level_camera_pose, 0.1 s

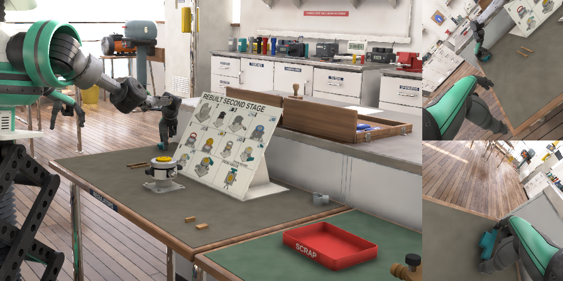R -185 529 2169, 1 100 -2, -22 2 98, 59, tips 15 -4 124, 15 97 126, 6 43 74, -10 40 66, -22 39 60. L -526 410 1976, -1 100 1, -88 0 -47, 92, tips 15 7 124, 24 -101 125, 6 -100 125, -10 -40 66, -21 -39 60. Base. Camera 545, 0 23 97, 100 -1 0
R454632792501600498478502598059t500500500i500500500m500500500r500500500l500500500 L368602744499600501412500453092t500500500i500500500m500500500r500500500l500500500 B500500500

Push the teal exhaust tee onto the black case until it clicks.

R454632792501600497478503598059i500501500 L368602744499600501412500453093
